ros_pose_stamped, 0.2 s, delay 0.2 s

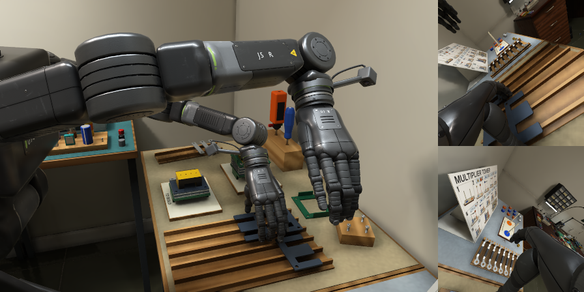R 631 -309 240, 0 -9 -100, 2 -100 9, 96, tips 16 -24 117, 21 94 125, 4 98 125, -13 117 116, -28 112 97. L 570 -106 28, 1 -9 -100, -13 99 -9, 96, tips 16 22 117, 21 -92 126, 4 -94 125, -13 -117 116, -28 -112 97. Base. Camera 407 -726 529, 10 90 -42, 99 -11 0
right_pose: {position: {x: 0.6307, y: -0.3091, z: 0.2396}, orientation: {x: 0.999, y: 0.010, z: -0.001, w: 0.043}}
right_gripper: {position: 0.0960}
right_thumb: {thumb_x: 0.0155, thumb_y: -0.0238, thumb_z: 0.1172}
right_index: {index_x: 0.0211, index_y: 0.0935, index_z: 0.1255}
right_middle: {middle_x: 0.0044, middle_y: 0.0982, middle_z: 0.1254}
right_ring: {ring_x: -0.0126, ring_y: 0.1171, ring_z: 0.1155}
right_little: {little_x: -0.0280, little_y: 0.1119, little_z: 0.0969}
left_pose: {position: {x: 0.5703, y: -0.1059, z: 0.0278}, orientation: {x: -0.065, y: 0.997, z: -0.044, w: 0.003}}
left_gripper: {position: 0.0960}
left_thumb: {thumb_x: 0.0155, thumb_y: 0.0220, thumb_z: 0.1174}
left_index: {index_x: 0.0211, index_y: -0.0923, index_z: 0.1256}
left_middle: {middle_x: 0.0037, middle_y: -0.0939, middle_z: 0.1248}
left_ring: {ring_x: -0.0126, ring_y: -0.1170, ring_z: 0.1158}
left_little: {little_x: -0.0278, little_y: -0.1119, little_z: 0.0968}
base: {forward: 0.0000, left: 0.0000, turn_left: 0.000}

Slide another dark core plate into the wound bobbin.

right_pose: {position: {x: 0.6306, y: -0.3090, z: 0.2397}, orientation: {x: 0.999, y: 0.010, z: -0.001, w: 0.043}}
right_index: {index_x: 0.0210, index_y: 0.0937, index_z: 0.1255}
right_ring: {ring_x: -0.0126, ring_y: 0.1171, ring_z: 0.1151}
right_little: {little_x: -0.0283, little_y: 0.1135, little_z: 0.0964}
left_pose: {position: {x: 0.5699, y: -0.1070, z: 0.0229}, orientation: {x: -0.066, y: 0.997, z: -0.044, w: 0.003}}
left_thumb: {thumb_x: 0.0154, thumb_y: 0.0224, thumb_z: 0.1176}
left_index: {index_x: 0.0211, index_y: -0.0857, index_z: 0.1256}
left_middle: {middle_x: 0.0037, middle_y: -0.0883, middle_z: 0.1248}
left_little: {little_x: -0.0282, little_y: -0.1135, little_z: 0.0950}
base: {forward: 0.0001, left: -0.0001, turn_left: 0.000}
